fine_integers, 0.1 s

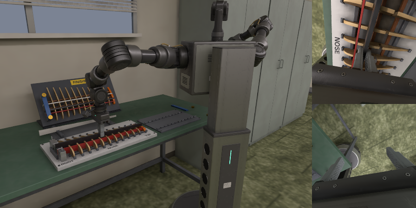R 493 -386 1029, 0 0 -100, 13 -99 0, 110. L 22 638 886, -1 0 -100, 91 41 -1, 7. Base. Camera -1100 656 1383, 92 -25 -29, -26 -96 0
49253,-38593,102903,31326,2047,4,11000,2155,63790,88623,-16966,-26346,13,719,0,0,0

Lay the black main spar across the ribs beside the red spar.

49264,-38610,102885,31328,2047,1,11000,2160,63798,87610,-16976,-26335,4,0,0,3,-3
